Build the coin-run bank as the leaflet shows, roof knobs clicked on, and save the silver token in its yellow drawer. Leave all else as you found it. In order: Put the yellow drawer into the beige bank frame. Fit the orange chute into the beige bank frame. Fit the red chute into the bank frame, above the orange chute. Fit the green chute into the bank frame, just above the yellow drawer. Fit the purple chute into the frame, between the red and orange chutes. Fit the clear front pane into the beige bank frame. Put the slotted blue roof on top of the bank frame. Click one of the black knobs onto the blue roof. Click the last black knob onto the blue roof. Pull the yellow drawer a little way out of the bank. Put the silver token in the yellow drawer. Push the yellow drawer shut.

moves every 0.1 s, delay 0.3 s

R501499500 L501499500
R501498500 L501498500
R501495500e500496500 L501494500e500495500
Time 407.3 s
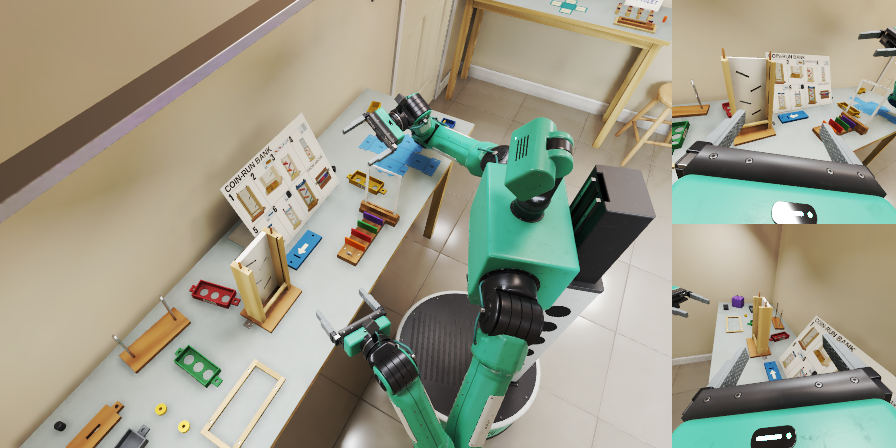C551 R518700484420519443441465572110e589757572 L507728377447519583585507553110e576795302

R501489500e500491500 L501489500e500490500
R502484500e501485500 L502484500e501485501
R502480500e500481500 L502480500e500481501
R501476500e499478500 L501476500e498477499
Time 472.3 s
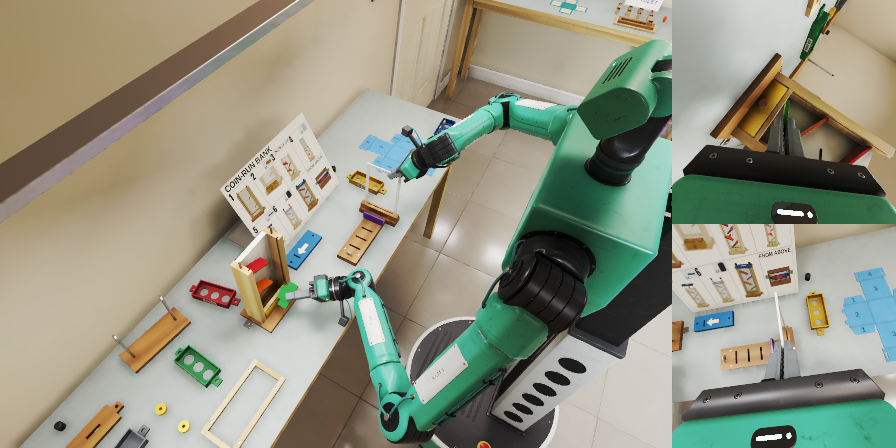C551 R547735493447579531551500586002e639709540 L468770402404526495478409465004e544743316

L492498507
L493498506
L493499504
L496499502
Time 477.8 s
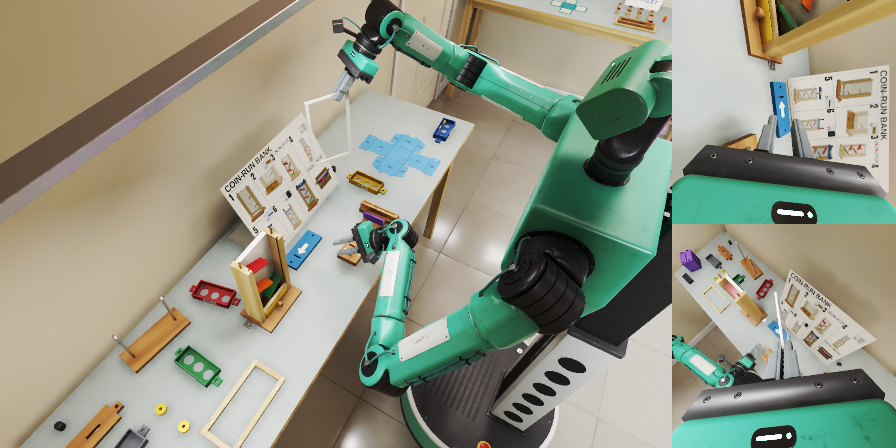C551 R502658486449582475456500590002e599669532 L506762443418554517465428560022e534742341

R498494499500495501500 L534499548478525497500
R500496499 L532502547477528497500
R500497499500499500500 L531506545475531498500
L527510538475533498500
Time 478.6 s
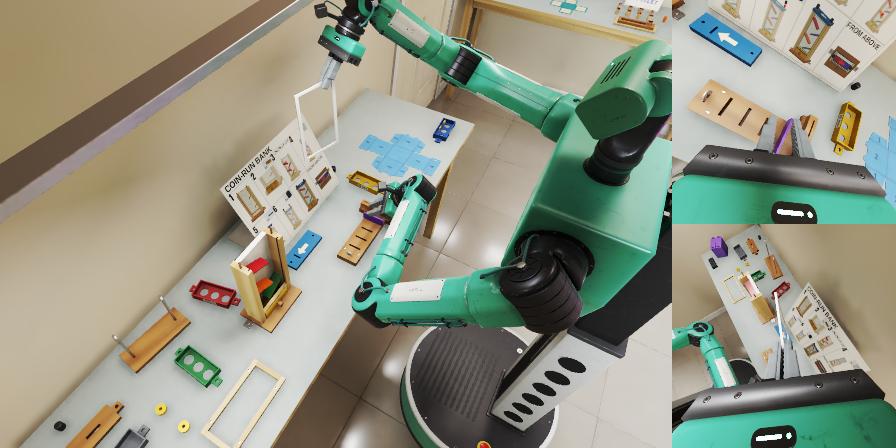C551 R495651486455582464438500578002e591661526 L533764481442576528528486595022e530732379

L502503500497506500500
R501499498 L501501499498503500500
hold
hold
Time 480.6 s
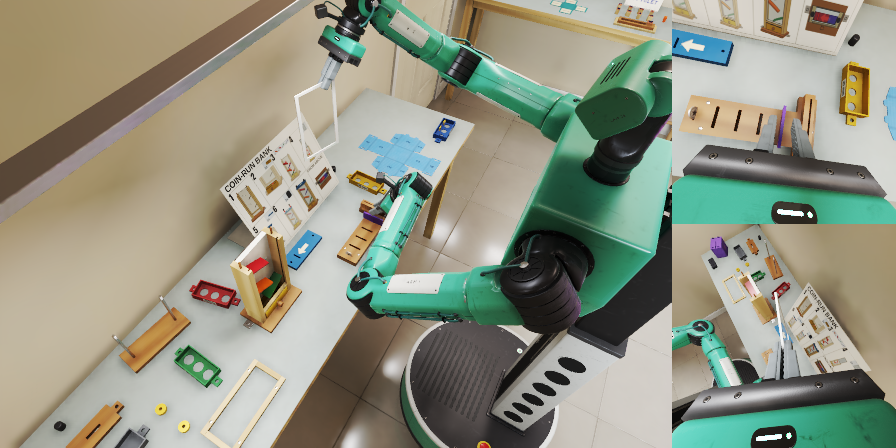C551 R496651485455582464438500578002e591661526 L535769484450582529552501586022e527727382

L499518500
L499516499
L500513499
L500507499
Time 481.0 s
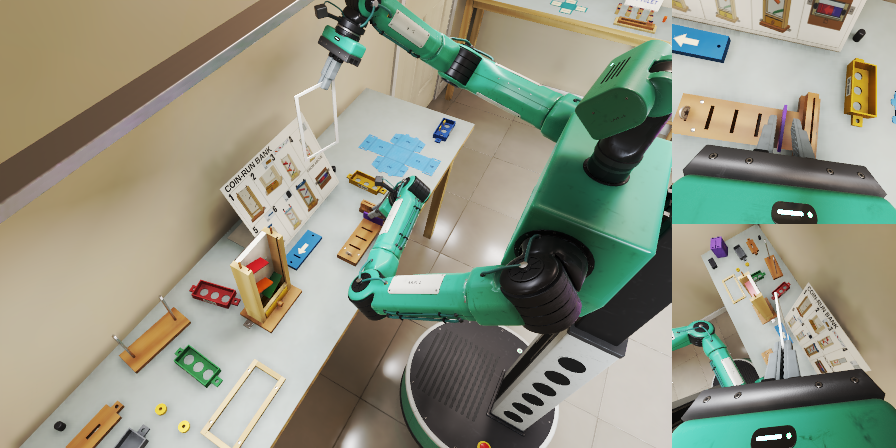C551 R496651485455582464438500578002e591661526 L535774485450582529552501586022e528728382

hold
hold
L501499499500500500478
hold
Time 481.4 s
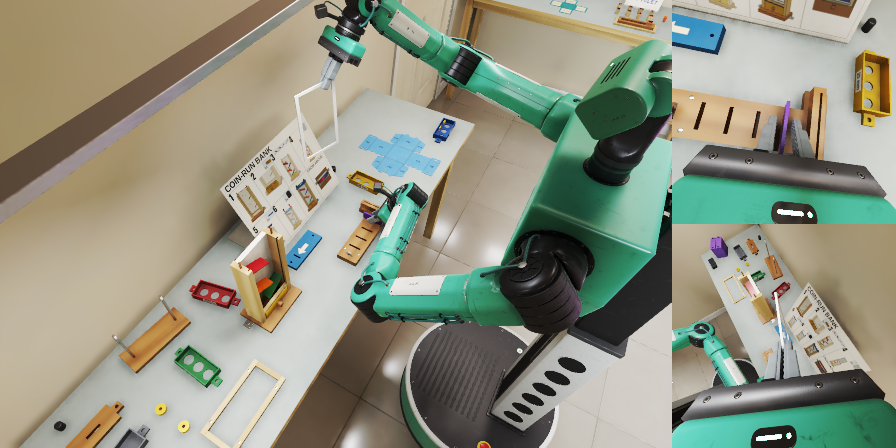C551 R496651485455582464438500578002e591661526 L534780485450582529552501586022e529730381

hold
hold
hold
hold
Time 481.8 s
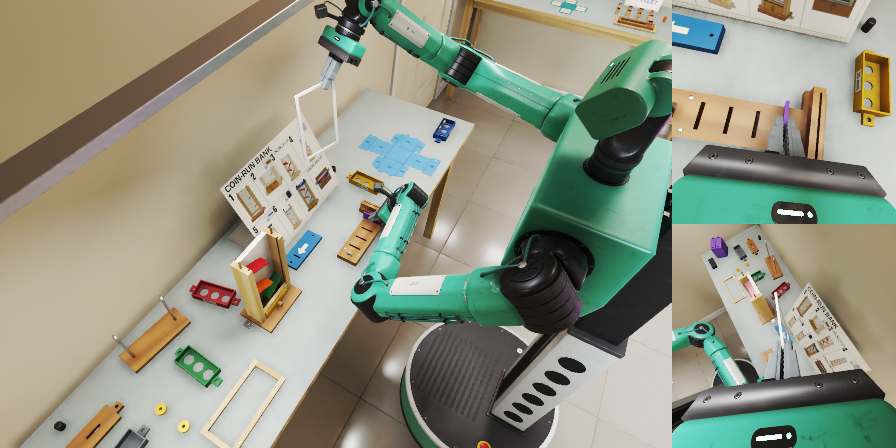C551 R496651485455582464438500578002e591661526 L534780485450582529552501586004e529730381

L500490499
L500481499
L498471496503496500500
L495467491507490500500
L486469478513480500500
L477474465519471500500
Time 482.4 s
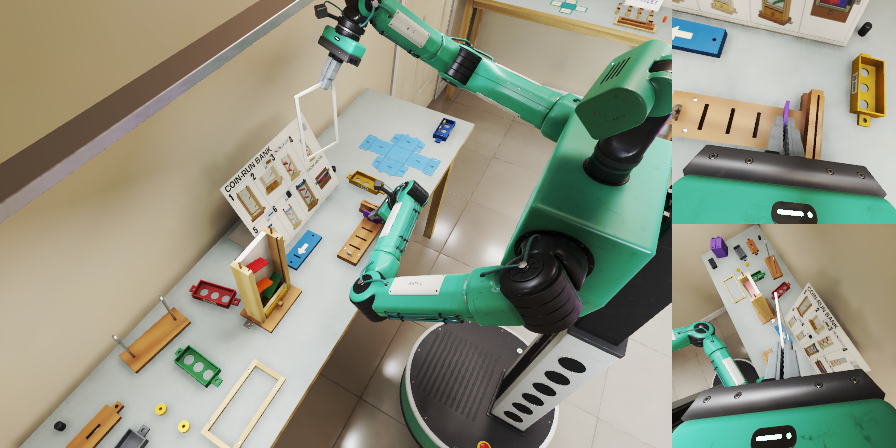C551 R496651485455582464438500578002e591661526 L534776485450582529552501586004e528729382

L472478457522469501500
L471481453521471502500
L471483452520474502500
L471484452519476502500
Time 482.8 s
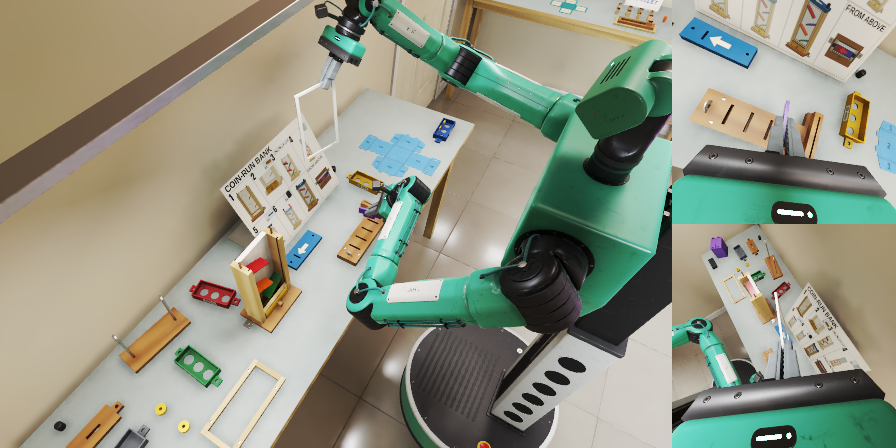C551 R496651485455582464438500578002e591661526 L528764477443577529527485595004e527731374

L470485452519478503500
L470486452519479503500
L470487452519480503500
L470487452518480503500
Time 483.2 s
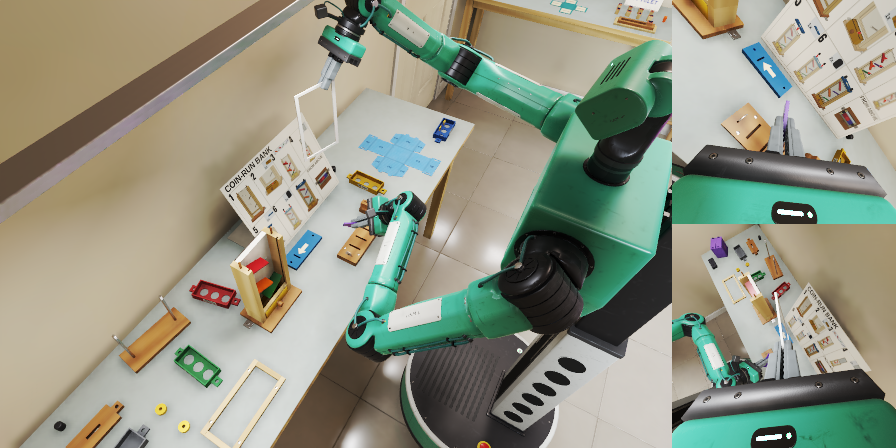C551 R495651485455582464438500578002e591661526 L516757457431567525491457590004e527735356

L470488453519480504500
L469489453520481504500
L468490453521481505500e507495460
L468490454522480506500
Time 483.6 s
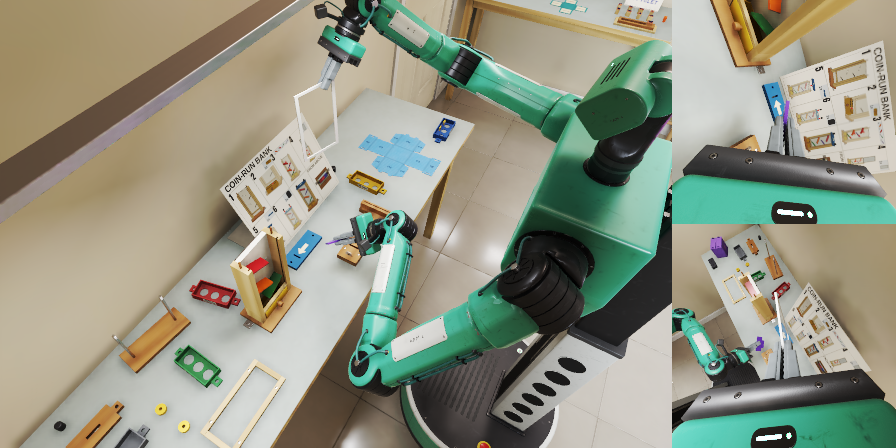C551 R495651485455582464438500578002e591661526 L503751437421558520469434568004e528737337

L466490455525479507500
L465491458528479508500
L466493465530479510500
L470496474529480511500
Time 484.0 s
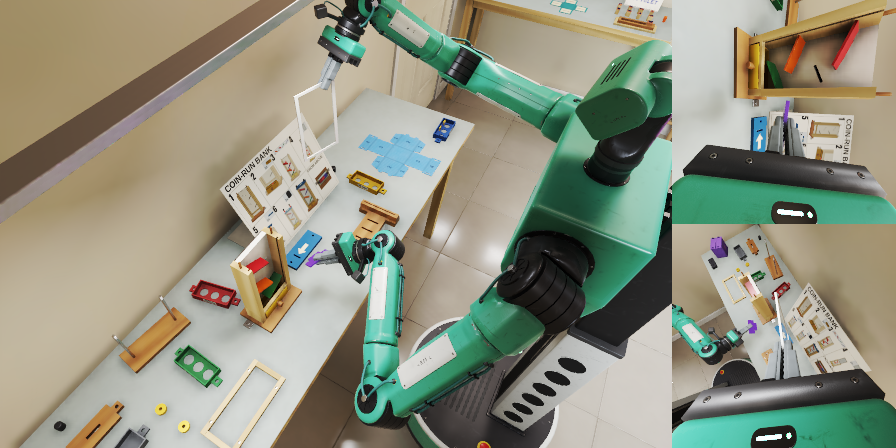C551 R495651485455582464438500578002e591661526 L489747417413548512459416534004e532736319

L479498486523485509500
L488499495516490506500e505508509
L495499500509494504500e501505509
L498499501505497503500
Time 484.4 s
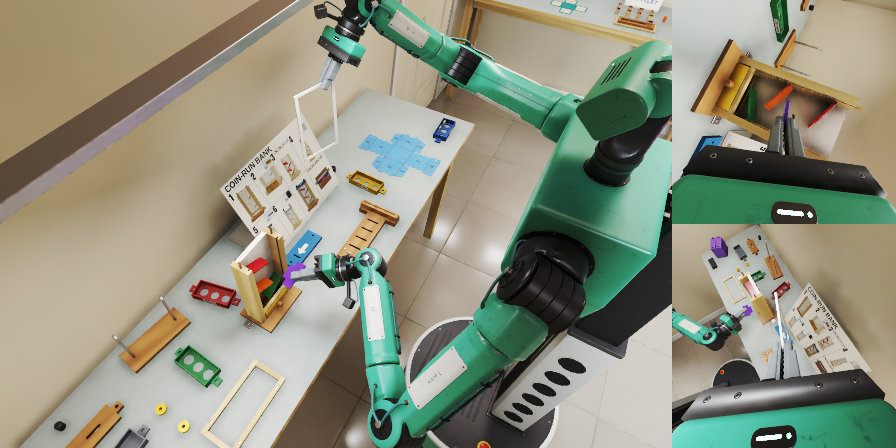C551 R495651485455582464438500578002e591661526 L474745402405533501468407484004e539738311

L500499500
L501499500501499500500
hold
hold
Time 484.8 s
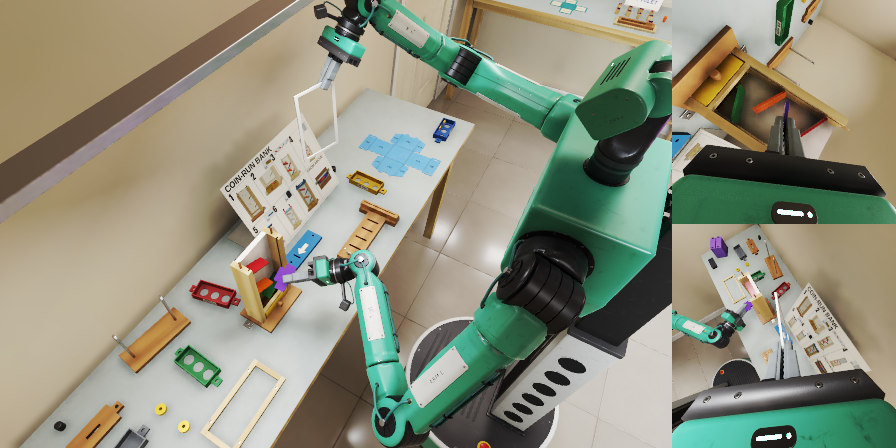C551 R495651485455582464438500578002e591661526 L470745401404526496477409466004e541740313

hold
hold
hold
hold
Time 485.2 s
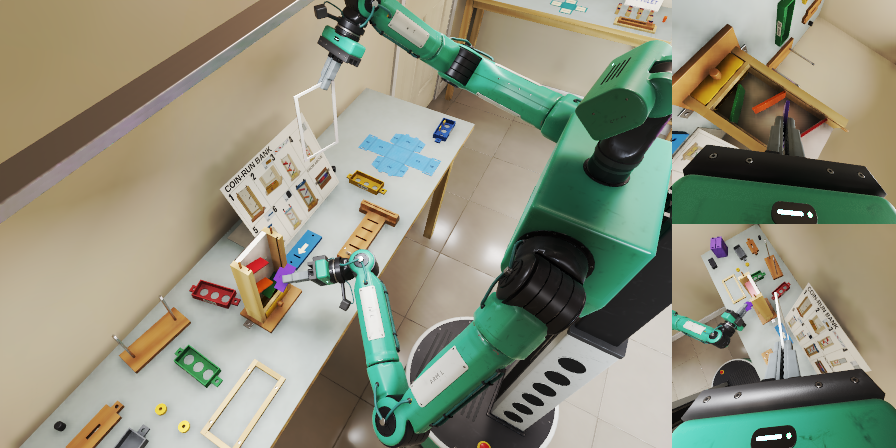C551 R495651485455582464438500578002e591661526 L470745401404526495477409465004e541740314

L502499501
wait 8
L494498504
L487497507
L485497509
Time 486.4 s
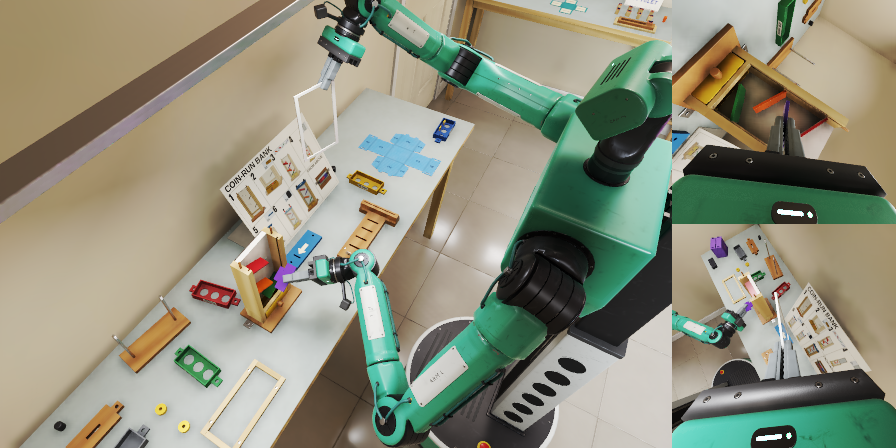C551 R495651485455582464438500578002e591661526 L470745402404526495477409465004e541741314

L487498509
L490498509500500501500
L492497508
L493498506
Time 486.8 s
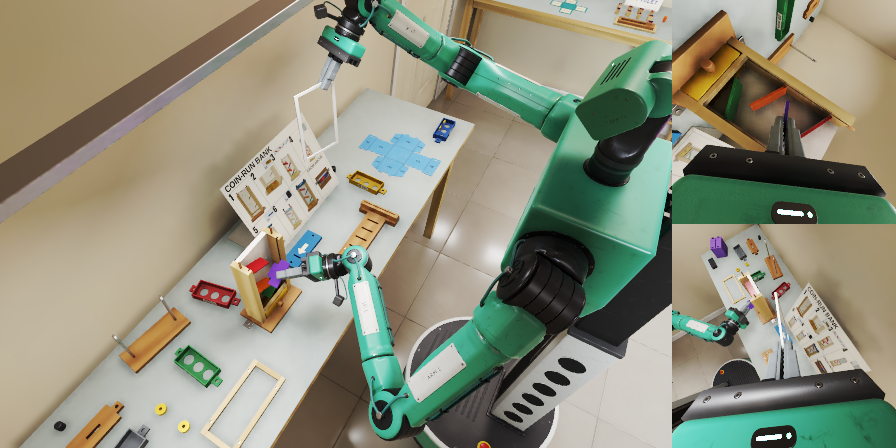C551 R495651485455582464438500579002e591661526 L465745404404526495477409465004e539741317

L494499504
L497499503
hold
hold
